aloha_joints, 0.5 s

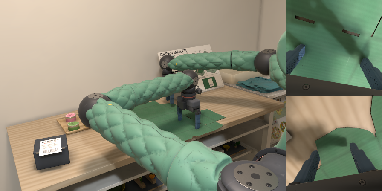R joints 102 28 -106 63 -74 88 -39, 991 -223 35, -7 0 -100, -95 30 7, 60. L joints 95 14 -92 95 94 -89 -8, 735 -145 15, 0 0 -100, -100 -3 0, 110. Torso joints 464. Base. Camera -189 614 566, 82 -46 -33, -51 -86 -5
[1.662, 0.251, -1.611, 1.652, 1.646, -1.545, -0.143, 1.00, 1.777, 0.487, -1.853, 1.101, -1.294, 1.542, -0.685, 0.55, 0.464, 0.000, 0.000, 0.000]

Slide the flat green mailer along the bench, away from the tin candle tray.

[1.658, 0.248, -1.621, 1.668, 1.642, -1.535, -0.110, 1.00, 1.778, 0.487, -1.853, 1.101, -1.294, 1.543, -0.686, 0.55, 0.463, 0.000, 0.000, 0.000]
